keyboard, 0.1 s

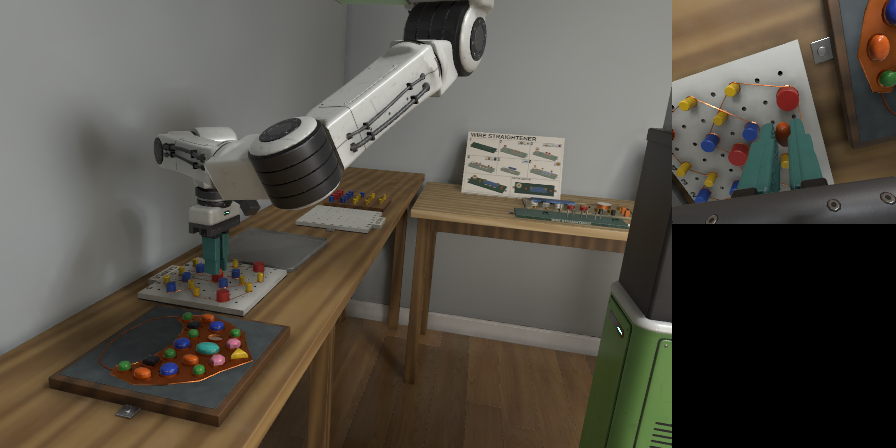R -213 352 927, 0 100 1, -38 0 -93, 14. Base. Camera 431, 1 27 96, 100 -5 0

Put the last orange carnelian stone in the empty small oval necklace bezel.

> d5 s23 q1 x14
